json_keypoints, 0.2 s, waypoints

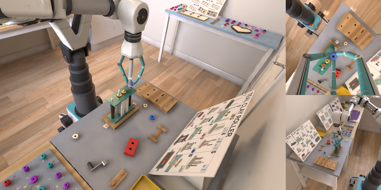R 471 -29 173, 0 0 -100, 99 15 0, 21, tips 0 -16 200, 15 9 199, -15 9 199. Base. Camera 835 -450 637, -41 60 -69, 76 64 10
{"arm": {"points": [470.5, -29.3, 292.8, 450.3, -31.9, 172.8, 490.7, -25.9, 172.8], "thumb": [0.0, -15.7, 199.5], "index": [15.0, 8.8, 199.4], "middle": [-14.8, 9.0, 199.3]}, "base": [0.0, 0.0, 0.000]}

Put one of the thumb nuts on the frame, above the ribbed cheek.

{"arm": {"points": [468.9, -30.5, 287.3, 457.0, -31.0, 167.1, 482.9, -27.2, 167.4], "thumb": [0.0, -9.4, 197.7], "index": [7.4, 4.3, 196.5], "middle": [-7.4, 4.3, 196.8]}, "base": [-0.1, 0.1, 0.000]}
